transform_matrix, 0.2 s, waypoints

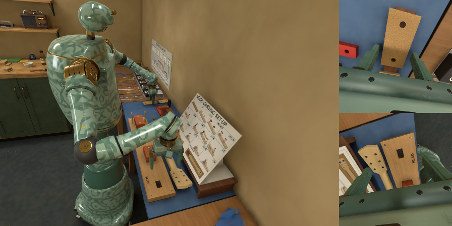R 378 -425 1059, 0 -1 -100, -98 -18 0, 110. L 350 483 892, 0 0 -100, -26 97 0, 68. Base. Camera 285 -990 1656, 13 85 -51, 99 -11 8
right matrix: 0.176 -0.984 -0.004 0.378 -0.984 -0.176 -0.005 -0.425 0.004 0.005 -1.000 1.059; gripper: 0.110
left matrix: -0.966 -0.260 -0.003 0.350 -0.260 0.966 0.001 0.483 0.003 0.001 -1.000 0.892; gripper: 0.068
base: 0.000 0.000 0.000

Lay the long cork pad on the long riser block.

left matrix: -0.965 -0.261 -0.002 0.350 -0.261 0.965 0.001 0.483 0.002 0.002 -1.000 0.882
